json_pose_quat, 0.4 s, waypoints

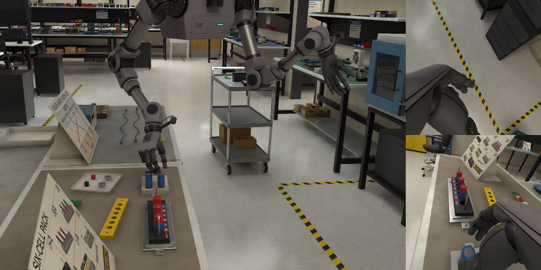R 182 -339 93, 34 15 -93, 40 -91 0, 42, tips 15 18 125, 23 75 125, 5 75 125, -11 40 66, -27 37 59. L 526 349 388, 81 -4 -58, 45 -61 66, 96, tips 15 12 123, 26 -105 124, 5 -106 125, -16 -106 122, -40 -102 103. Base. Camera 1371 -1272 672, -69 67 -29, 69 72 2
{"right": {"position": [0.182, -0.339, 0.093], "rotation": [0.039, -0.961, -0.203, -0.184], "gripper": 0.042, "thumb": [0.015, 0.018, 0.125], "index": [0.023, 0.075, 0.125], "middle": [0.005, 0.075, 0.125], "ring": [-0.011, 0.040, 0.066], "little": [-0.027, 0.037, 0.059]}, "left": {"position": [0.526, 0.349, 0.388], "rotation": [0.218, 0.802, 0.386, 0.400], "gripper": 0.096, "thumb": [0.015, 0.012, 0.123], "index": [0.026, -0.105, 0.124], "middle": [0.005, -0.106, 0.125], "ring": [-0.016, -0.106, 0.122], "little": [-0.040, -0.102, 0.103]}, "base": [0.000, 0.000, 0.000]}

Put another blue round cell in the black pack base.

{"right": {"position": [0.182, -0.340, 0.064], "rotation": [0.039, -0.961, -0.204, -0.183], "middle": [0.005, 0.076, 0.125], "ring": [-0.011, 0.040, 0.065], "little": [-0.028, 0.037, 0.059]}}
